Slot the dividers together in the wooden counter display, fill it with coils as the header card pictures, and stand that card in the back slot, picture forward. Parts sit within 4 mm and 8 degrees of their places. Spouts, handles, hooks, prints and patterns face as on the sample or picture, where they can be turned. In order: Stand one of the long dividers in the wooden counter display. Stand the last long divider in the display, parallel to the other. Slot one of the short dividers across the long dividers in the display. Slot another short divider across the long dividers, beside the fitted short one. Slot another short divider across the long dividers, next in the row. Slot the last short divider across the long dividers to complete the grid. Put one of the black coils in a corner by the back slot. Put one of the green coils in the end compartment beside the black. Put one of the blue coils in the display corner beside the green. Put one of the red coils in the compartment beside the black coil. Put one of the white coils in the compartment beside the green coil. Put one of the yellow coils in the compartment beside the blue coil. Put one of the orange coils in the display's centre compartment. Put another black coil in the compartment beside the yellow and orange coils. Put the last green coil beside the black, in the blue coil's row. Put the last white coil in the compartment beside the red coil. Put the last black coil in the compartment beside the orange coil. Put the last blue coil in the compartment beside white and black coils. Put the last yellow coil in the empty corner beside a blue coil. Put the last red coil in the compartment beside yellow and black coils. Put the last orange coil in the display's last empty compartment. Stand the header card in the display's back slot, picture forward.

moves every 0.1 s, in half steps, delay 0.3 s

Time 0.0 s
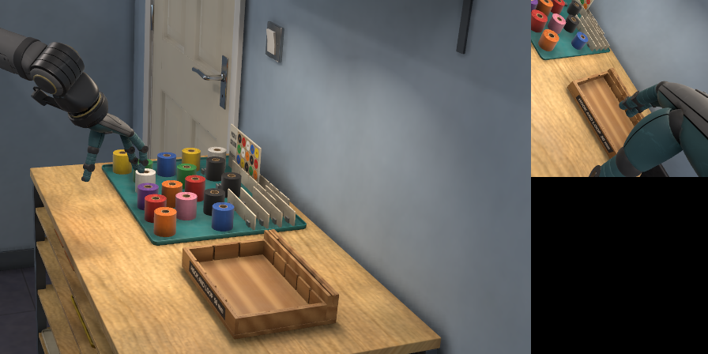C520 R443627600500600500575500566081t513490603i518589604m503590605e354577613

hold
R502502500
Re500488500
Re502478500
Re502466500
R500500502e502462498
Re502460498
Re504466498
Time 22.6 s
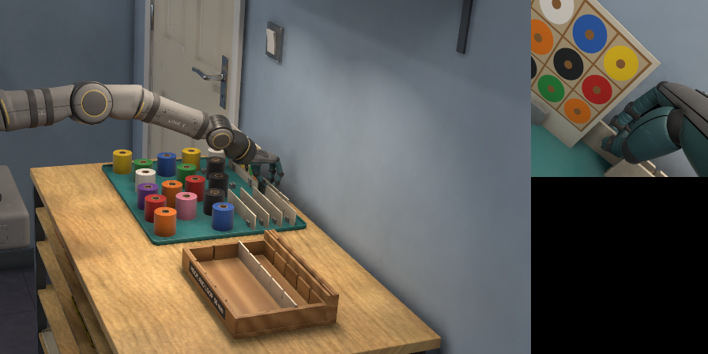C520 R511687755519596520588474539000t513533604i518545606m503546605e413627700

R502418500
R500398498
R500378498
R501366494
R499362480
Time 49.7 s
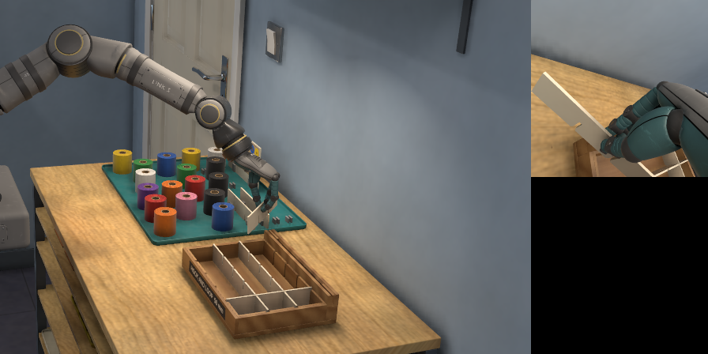C520 R508668672505600498592495461000t512531605i518542606m503543606e406599694

R492488391498548500500
R492488391498548500500
R493490393500546500500
R492490391500546500500
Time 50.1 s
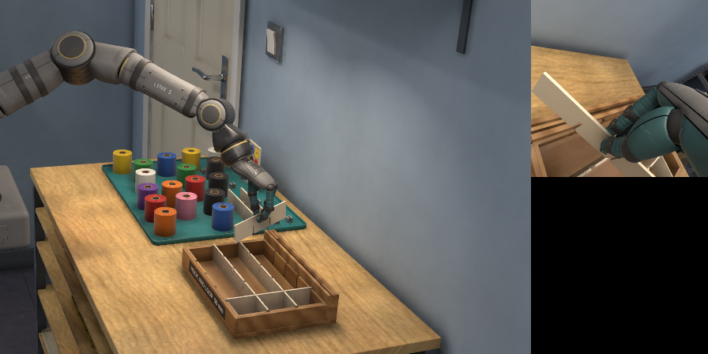C520 R507666654504600497578495438000t512531605i518542606m503543606e409602693

R493500393500546500500
R494520397500546500500
R496542415500538500500
R497558443500524500500
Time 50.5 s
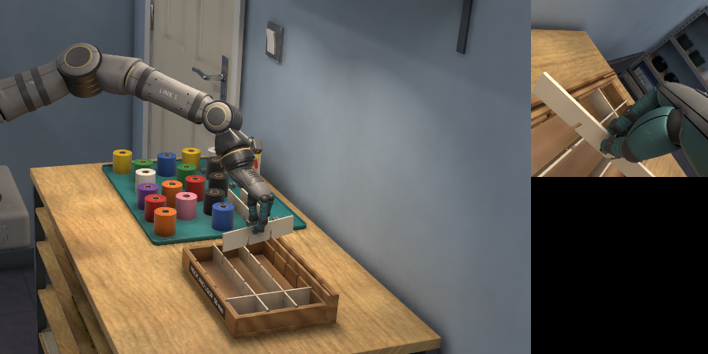C520 R505664636503600496558495419000t512531605i518542606m503543606e414607687

R497552472
R498534490
hold
hold
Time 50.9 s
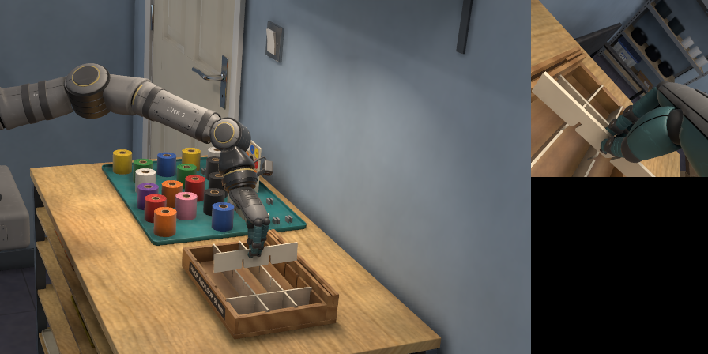C520 R504672622502600496540495409000t512531605i518542606m503543606e419616679

hold
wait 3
R500498502
hold
hold
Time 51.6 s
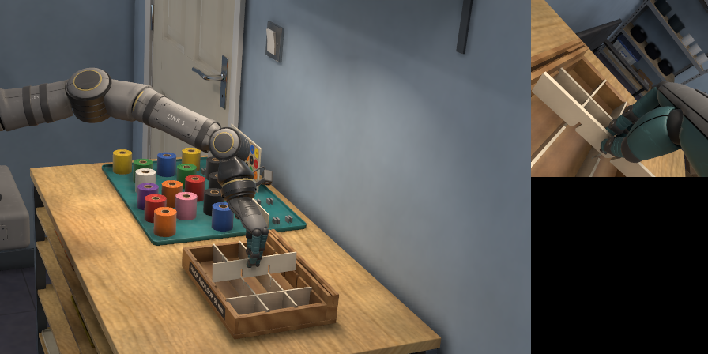C520 R504674622502600496540495409000t512531605i518542606m503543606e419617679

R504502499502502501500
R508508498507502504500
R511512495510504506500
R509512496510504506500
R507510496507502504500
R504510499
